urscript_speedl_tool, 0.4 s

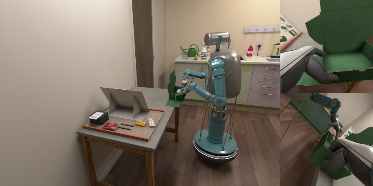R 472 723 1873, -18 97 -15, -44 -21 -87, 4, tips 16 40 122, 21 58 124, 4 59 124. L 393 711 1676, 10 80 59, 99 -1 -16, 93, tips 21 -7 124, 23 -111 122, 5 -119 124. Base. Camera 771, -2 37 93, 100 6 0

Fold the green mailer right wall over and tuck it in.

speedl(in_tool([-0.003, 0.001, 0.000, -0.08, 0.00, -0.02]), a=5) # right
rq_move(254) # right
set_thumb([0.000, 0.000, 0.000]) # right
set_index([0.000, 0.000, 0.000]) # right
set_middle([0.000, 0.000, 0.000]) # right
speedl(in_tool([0.000, 0.000, 0.000, 0.00, 0.00, 0.00]), a=5) # left
rq_move(17) # left
set_thumb([0.004, 0.001, 0.000]) # left
set_index([0.000, 0.000, 0.000]) # left
set_middle([0.000, 0.000, 0.000]) # left
set_base([0.000, 0.000, 0.000])
